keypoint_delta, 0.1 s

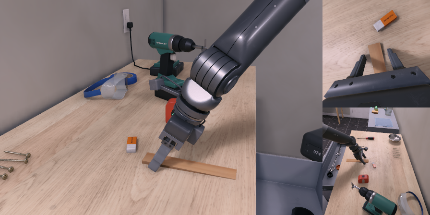R -6 328 526, -46 88 15, 31 0 95, 64. Camera 1244, 0 38 93, 100 1 0

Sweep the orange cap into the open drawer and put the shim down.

R502490499500501500500501500
